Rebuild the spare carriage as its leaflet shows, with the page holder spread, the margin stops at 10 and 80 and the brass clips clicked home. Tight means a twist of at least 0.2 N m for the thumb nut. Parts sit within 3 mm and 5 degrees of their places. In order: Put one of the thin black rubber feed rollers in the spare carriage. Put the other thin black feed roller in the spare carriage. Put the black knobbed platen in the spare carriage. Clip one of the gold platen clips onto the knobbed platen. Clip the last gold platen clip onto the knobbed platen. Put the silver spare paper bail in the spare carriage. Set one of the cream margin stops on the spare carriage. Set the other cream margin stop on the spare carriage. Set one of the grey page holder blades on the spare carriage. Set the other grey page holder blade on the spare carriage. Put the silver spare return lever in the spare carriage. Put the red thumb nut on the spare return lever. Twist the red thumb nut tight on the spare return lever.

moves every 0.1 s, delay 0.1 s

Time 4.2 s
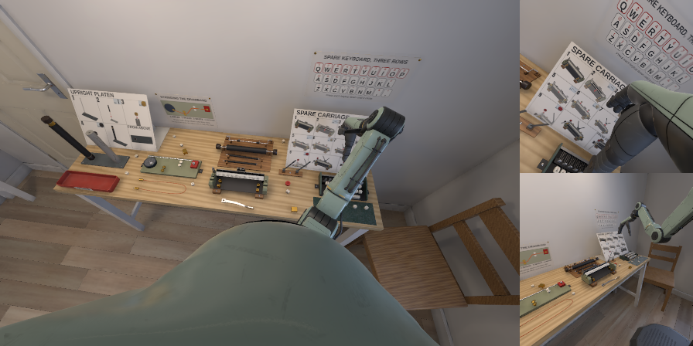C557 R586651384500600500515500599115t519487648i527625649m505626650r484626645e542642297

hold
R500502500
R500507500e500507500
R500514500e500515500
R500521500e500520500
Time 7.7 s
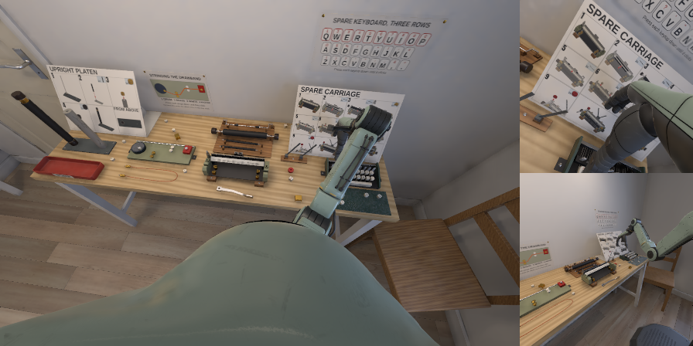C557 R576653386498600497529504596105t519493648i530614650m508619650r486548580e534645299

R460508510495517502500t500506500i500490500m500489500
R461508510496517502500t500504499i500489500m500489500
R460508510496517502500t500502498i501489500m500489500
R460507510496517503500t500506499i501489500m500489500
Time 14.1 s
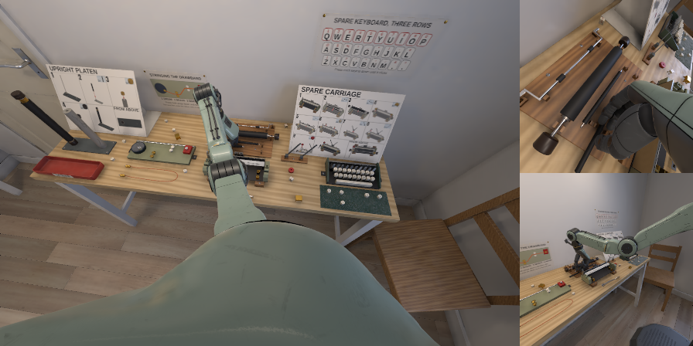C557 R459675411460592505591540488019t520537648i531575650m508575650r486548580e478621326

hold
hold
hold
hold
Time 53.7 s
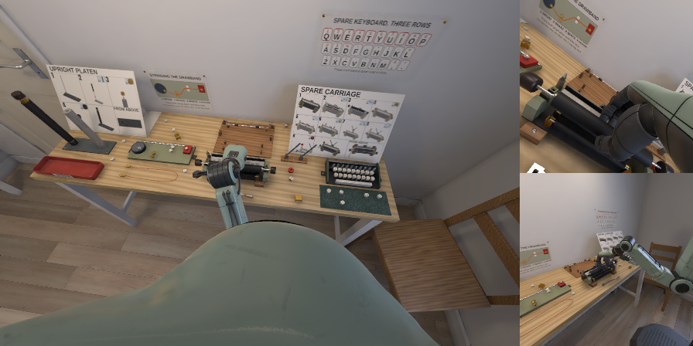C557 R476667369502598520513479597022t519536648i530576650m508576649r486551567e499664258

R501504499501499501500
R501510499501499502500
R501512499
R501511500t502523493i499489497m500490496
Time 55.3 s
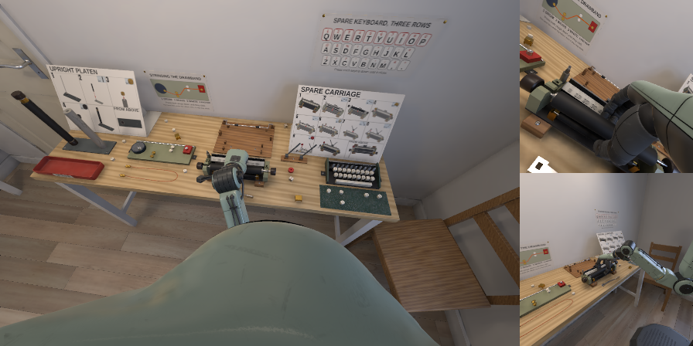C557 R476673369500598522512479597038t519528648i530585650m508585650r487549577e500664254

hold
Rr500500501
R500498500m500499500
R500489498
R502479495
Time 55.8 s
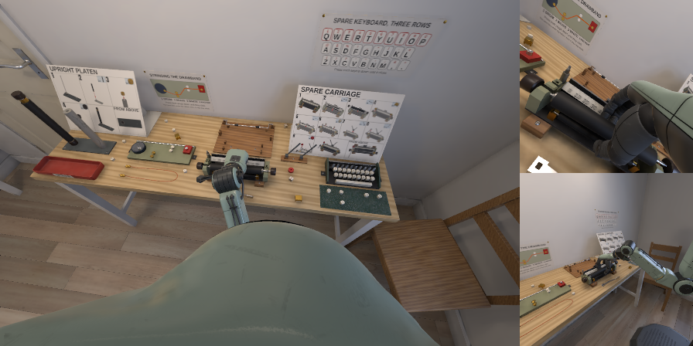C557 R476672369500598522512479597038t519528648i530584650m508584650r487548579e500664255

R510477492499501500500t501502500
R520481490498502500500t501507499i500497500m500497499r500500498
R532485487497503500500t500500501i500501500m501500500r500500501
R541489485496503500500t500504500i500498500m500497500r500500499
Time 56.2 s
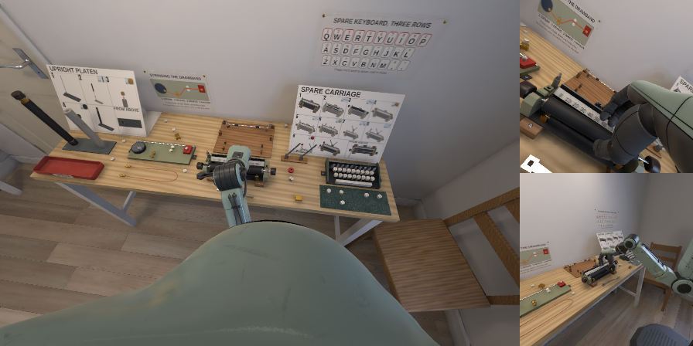C557 R482663365500598520514480597032t520531648i530583650m508583649r487548579e501664256

R546494484496503500500t500497501i500501501m500501501r500500501
R547497484496503500500
R546498484495504500500m500502500r500500501
R546500483495504499500
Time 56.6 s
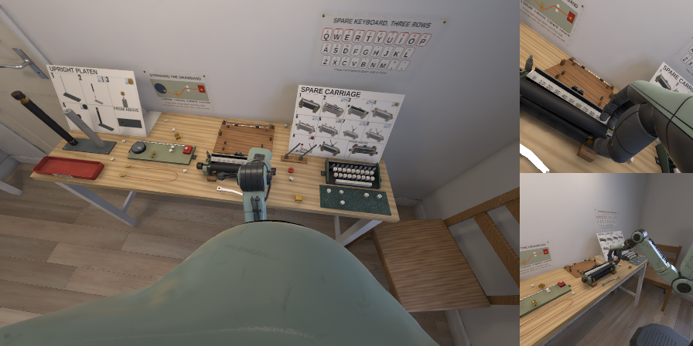C557 R503660357500599514519486597035t520530649i530584650m508583650r487548579e503664253

R546500484496504499500i500500499
R546501484496504500500
R545503484495503500500
R545507484495503499500
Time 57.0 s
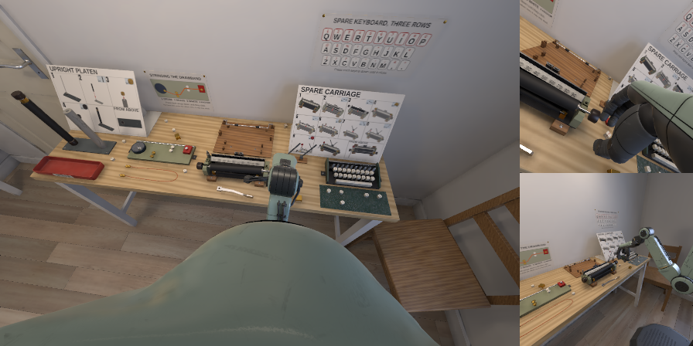C557 R523661349500600508524492597036t520529649i530584650m508584650r487548580e505664253

R543514485496504499500
R540520486496504500500
R535522488496503500500
R528520490
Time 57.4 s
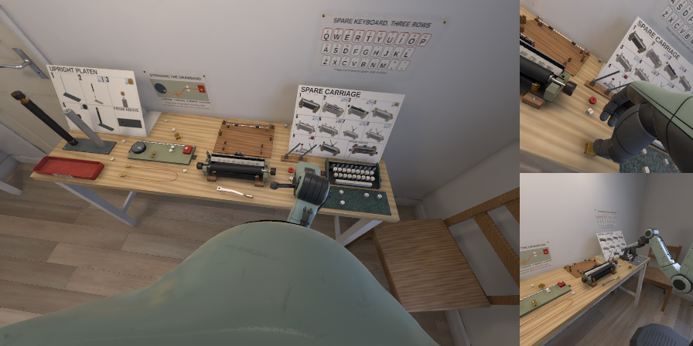C557 R542668342499600502529498596036t520529649i530584650m508584650r487548580e506664252

R515512495499501499500
R504504498
R500500500
hold
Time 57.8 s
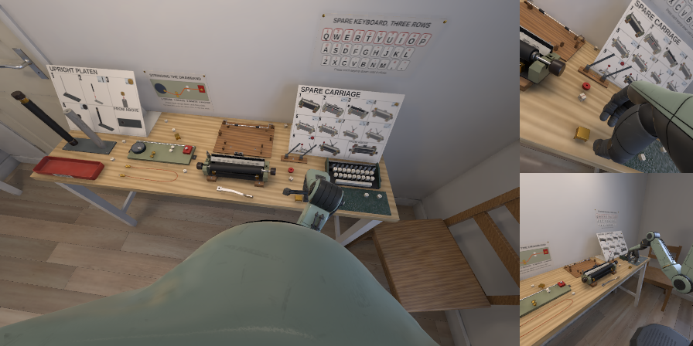C557 R547672340500600501530500596036t520529649i530584650m508584650r487548580e505664251

R498501501500499500500t500501500m500499500
R490510502500490500500t500502500
R483520502499482499500t500507499i500498500m500497500r500500498
R485523502499484499500t499500500m500499500r500500501
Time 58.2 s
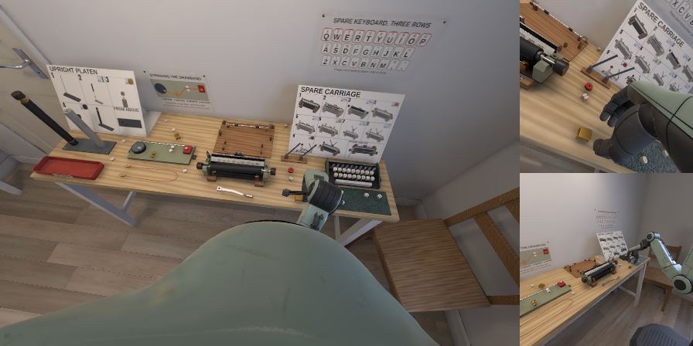C557 R544675341500600500520500598034t520530649i530584650m508583650r487548580e504664249

R491520501500491500500t500504499m500498499r500500499
R497511500t500499500i501500500m500499500r500500501
Rt500503500i500497500m500496500
R500500500
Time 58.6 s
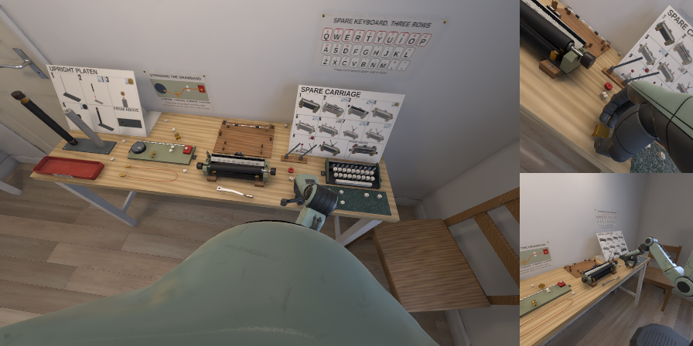C557 R541682341501600499508500600029t520533648i531582650m508581649r487548579e503664247

Rt500503500i500496500m500496500
Rt500503500i500496500m500496500
Rt500503500m500496500
Ri500496500m500496500
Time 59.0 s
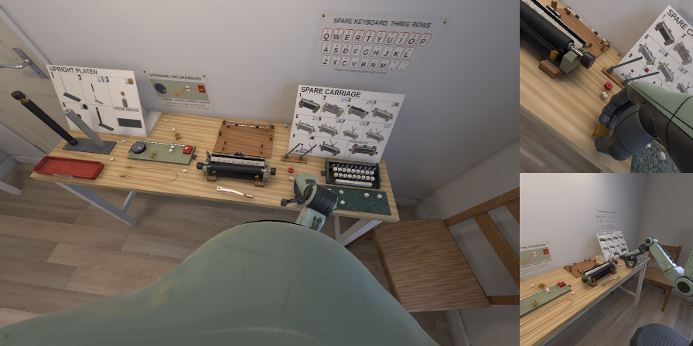C557 R541682341500600500508500600022t520536648i531577650m508576650r487548580e503664247

Rt500498500i500496500m500501500
hold
Rt500505499i500499500m500497499
Rt501518495i499494498m500491497r500500497
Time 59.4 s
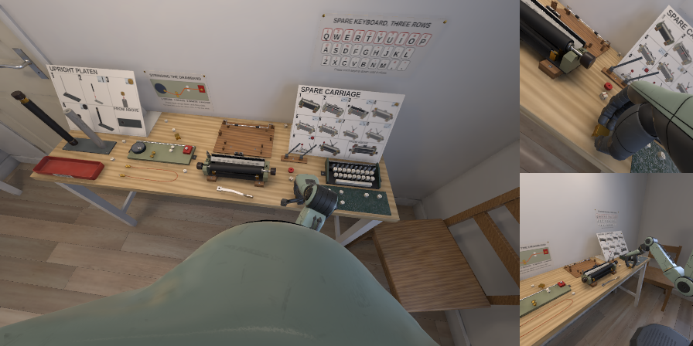C557 R541682341500600500508500600022t520534649i531574650m508576650r487548580e503664247

Rt503528491i498489496m499486495r500500496
Rt503530489i498486495m499485494
Ri498486495r500500496
hold
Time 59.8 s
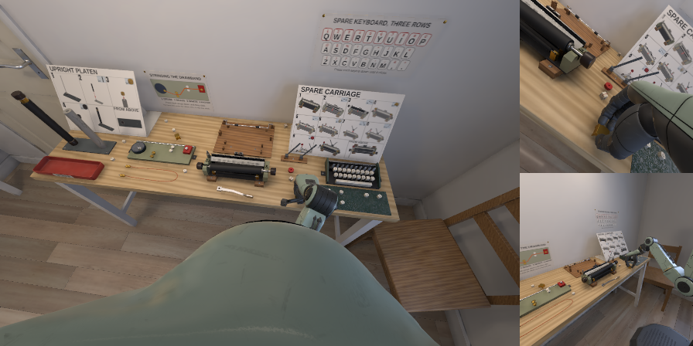C557 R541682341500600500508500600016t520538648i530574649m508573649r487548576e503664247

Ri498486495r500500497
Rr500501497
hold
R499498501r500501497
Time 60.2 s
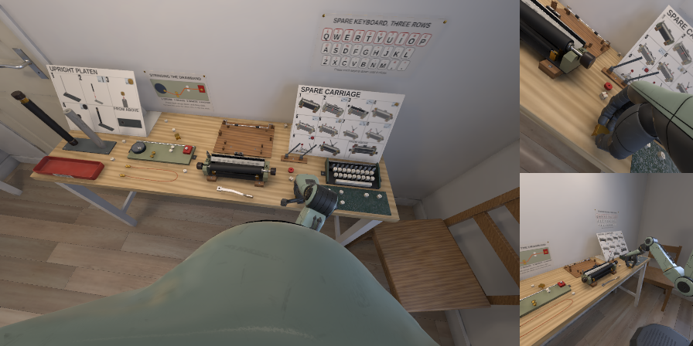C557 R541682341501600500508500600016t520539648i531573649m508573649r487549572e503664247

R497487502
R495475503r500501497
R491466507
R486461511
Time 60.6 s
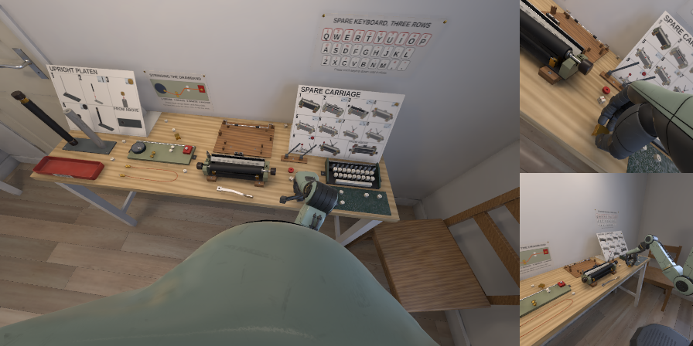C557 R539674342501600500508500600016t520538648i531573649m508573649r487550569e505664252

R479465515t502529489r500501499
R473474519
R468486523500501501500
R464495526
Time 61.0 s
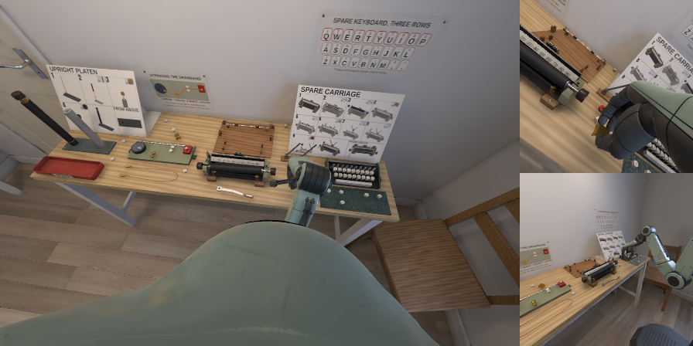C557 R529661350501600500508500600016t520538648i531573649m508573649r487551567e508663263

R463500527
R464502526
R468504523501501500500
R475504518
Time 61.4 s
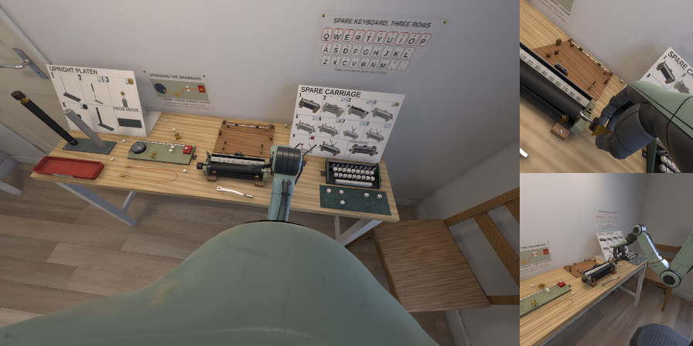C557 R513661361501600499510501600016t520538648i531573649m508573649r487551567e505662269

R485503510t503519492m499491496
Ri499493498m500494498
Rt499486505i501507503m501506504r500497512
Rt499489505i501503503m501503504
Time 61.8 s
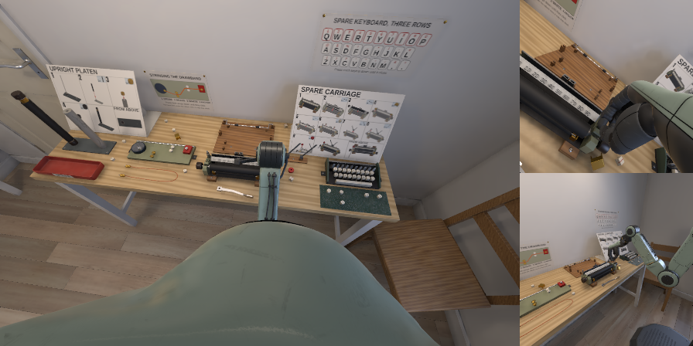C557 R508662365501600500510500599000t521555643i530566647m507563646r487551568e504662270

Rt499493505i501501502m500501503
R500501500i500497501m500497501
Rt500503501i500495500m500496500r500500501
Rt500505500i500495500m500497500
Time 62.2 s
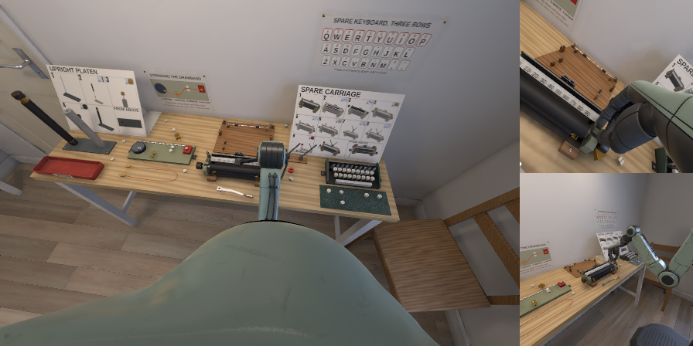C557 R508662365501600500510500599000t519546649i531567650m508564650r487548579e505662270

Rt500505498i500497499m500498499
R505499508500496503500t500502498i500500499m500501499
R513496521500488508500t500494500i500507500m500507500
R520495532500484511500t500486501i500513501m500512501
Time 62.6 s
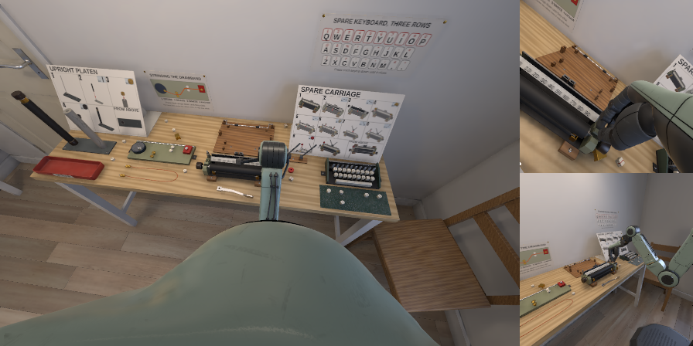C557 R509662368497600500505500600000t520549648i531564649m508563649r487548580e508660275

R523496539499483511500t500484501i500514501m500515501
R522498536498483511500
R521499525498482512500m500506500
R520501507498481513500
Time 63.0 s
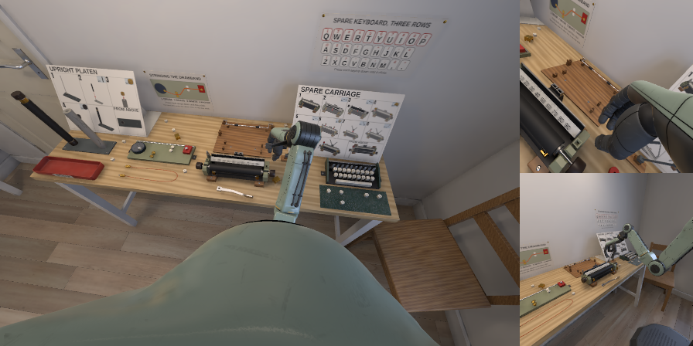C557 R518661383481598494478501598026t519534649i531579650m508579650r487548580e519652292

R517504484496481513500
R514512471496482512500
R511526472496484510500
R509536479495487507500
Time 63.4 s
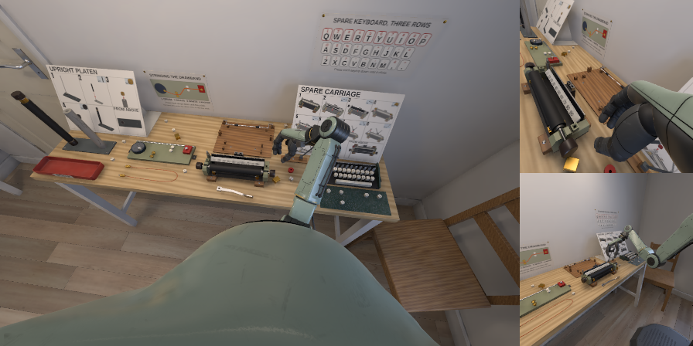C557 R524665375466592482451499587028t520533649i531579650m508580650r487548580e527650292

R507536486496490505500
R505527491497494504500
R502513495
R500502499500499500500
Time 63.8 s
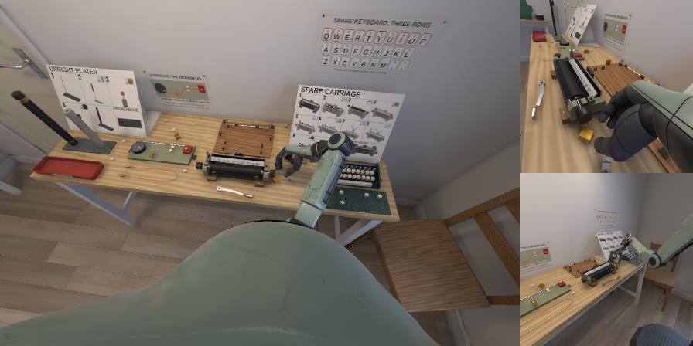C557 R527678369462588472440500580028t520533649i531579650m508580650r487548580e529650291

hold
hold
R494506494500503499500
R487512489500506499500
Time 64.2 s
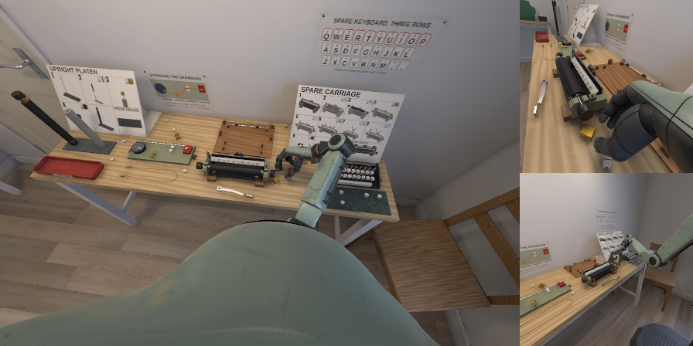C557 R527678369462588472440500580028t520533649i531579650m508580650r487548580e527652289

R485512489
R488509491500502500500
R494506496
hold
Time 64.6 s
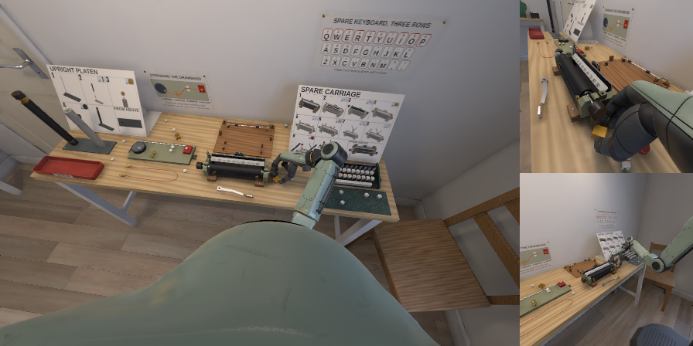C557 R521683365461589475445500583027t520533649i531579650m508579649r487548580e523655284

hold
Rt500502500i500497500m500499501
Rt500505500i500494500m500496501
Ri500494500
Rt500505500i500493499m500495500
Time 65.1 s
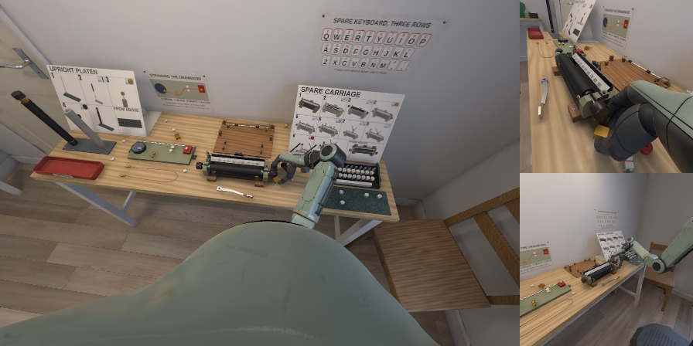C557 R521683365461589475445499583022t520535649i531576650m508577650r487548580e523655284

Rt500499500i500498500m500495500
Rt500501500i500498500m500499500
Rt501508498i499495499m499497499r500500499
Rt501516495i499492497m499495497r500500496
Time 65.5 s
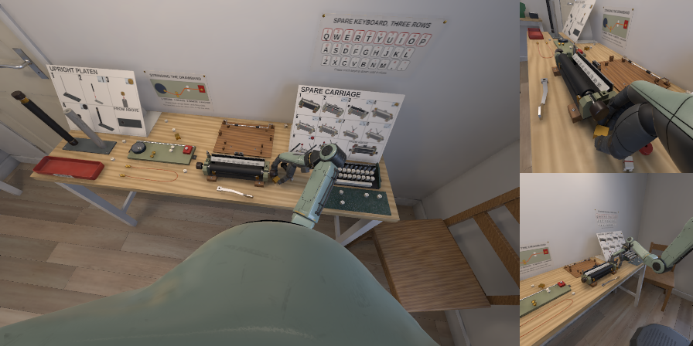C557 R521683365461589475445499583020t519535649i531573651m509575650r487548580e523655284

Rt502521493i498490496m499492496
Rt502519494r500500496
Ri498489497m500491497r500500497
Rr500500497
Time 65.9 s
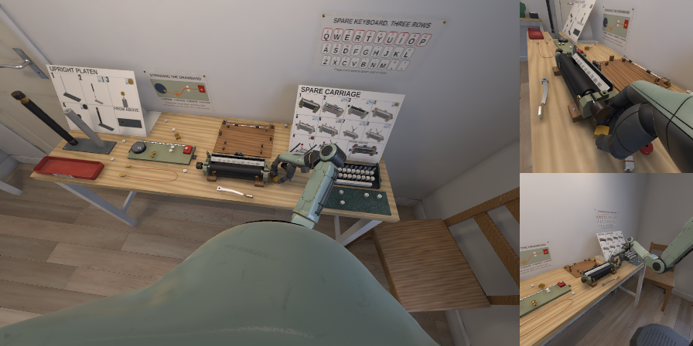C557 R521683365461589475445500583017t519538648i531573650m508575649r487548575e523655284

Rr500501497
Rr500501497
R502501500
R507499502i498489496r500501497
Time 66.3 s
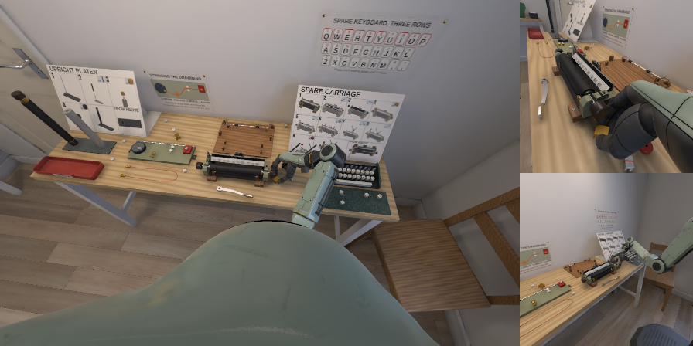C557 R521683365461589475445500583017t519538648i531573650m509575649r487549571e523655284

R512498502
R515497499t502517495i498490496m499492497r500501497
R515496492500503500500t502512497i499493498m499494498r500501498
R510497484500507500500r500502498
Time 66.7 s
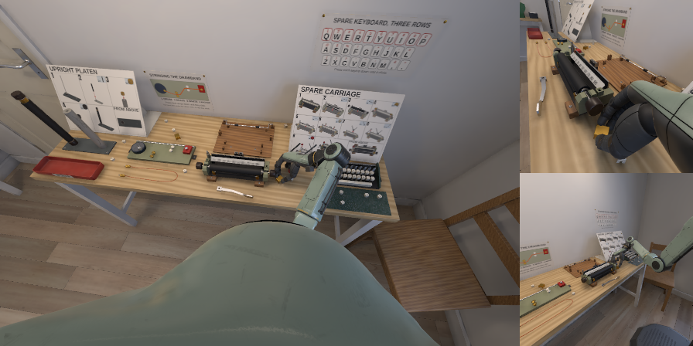C557 R526682364461588475445500584017t519538648i531572650m509575650r487550568e526655284

R504499478500509500500t502514497i499492498
R500501478500509500500t502515495i498492497m500492497
R498503480499509500500t500515495m500491496
R497505483499507500500t500516495i499494498m499490496
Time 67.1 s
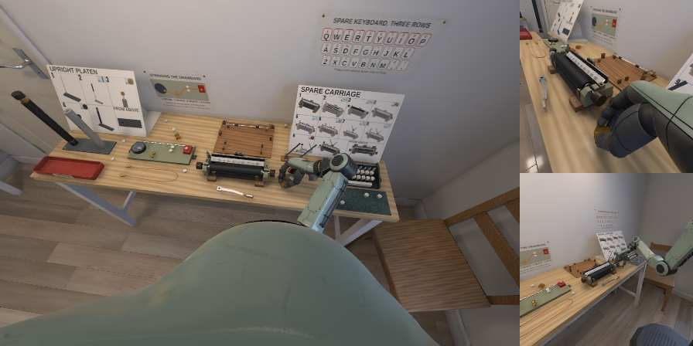C557 R528682356458589481457499590013t521540648i530569649m508575650r486552567e521659273

R497507487499504500500t500510498i499496499m499494498
R498506493499502500500t500502500i500499500m500499500
Rt500499500i499500500m501501500
Ri500501500
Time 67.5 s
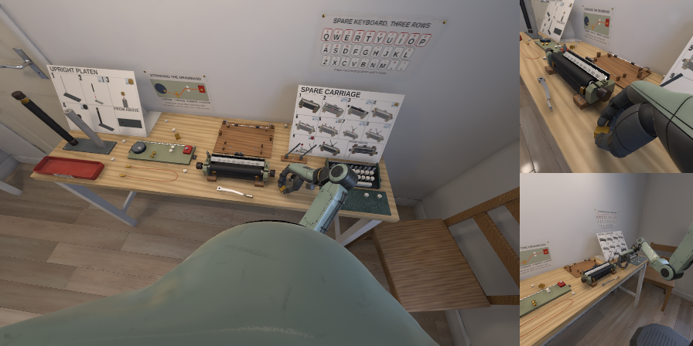C557 R527682352456588484464499593015t520539649i531570649m508576650r486552567e519661269

Rt501500499m500501500
Rt501500500i500503501m500501500
Rt501497500i500506501m500505500
Rt500493500i500513501m500506500r500498505
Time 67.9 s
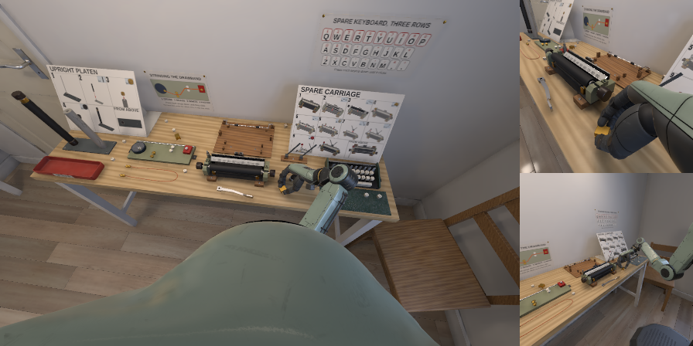C557 R527682352456588484464499593017t521537648i530569649m508577650r486552567e519661269

Rt499493500i500516501r500496508
Rt499496500i500515501m500501500r500497509
Rt499499500i500510501r500499507
Ri501500500m500498500r500500505
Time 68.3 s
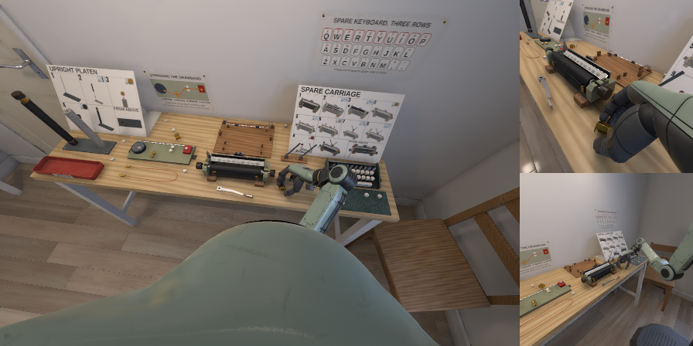C557 R527683351456588483463500593034t520531648i530586650m509582650r487548575e519661269

Ri500495500
Ri500494500r500500502
Ri500496500m499499500
hold
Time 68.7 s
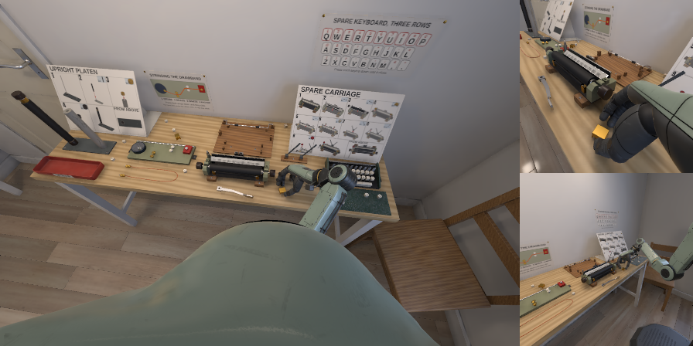C557 R527683351456588483463500593032t520531648i531582650m509581650r487549579e519661269

hold
R500492500
R501483500500500498500t500499500i500501500
R502482500503501491500m500501500
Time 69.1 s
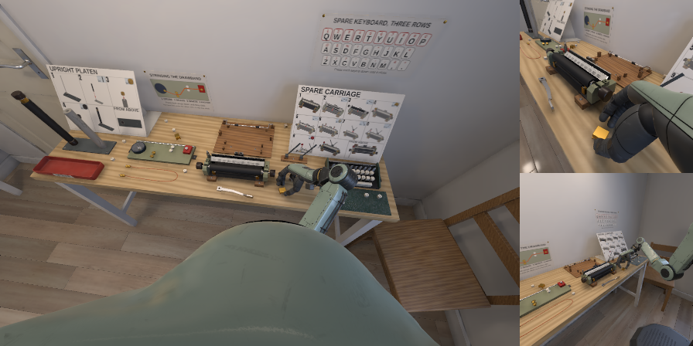C557 R527679351458589483463500593031t520531648i531581650m508581650r487549580e519660269

R502486499506503484500
R501487498507504481500
R502488498507504481500
R502489499507504481500
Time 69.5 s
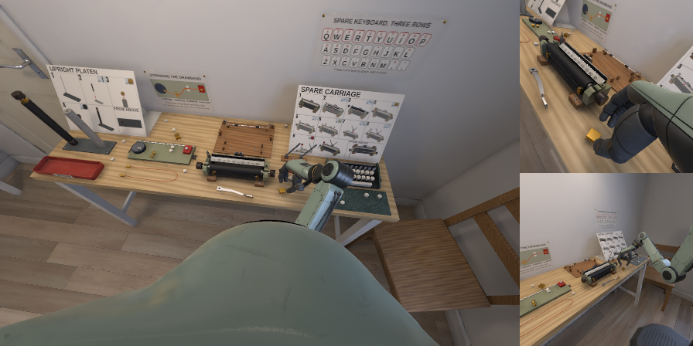C557 R529674351483598494469500595033t520530648i531582650m508582650r487549580e514662265

R502490499506504482500
R501494499503502489500
R500498500501500496500
hold
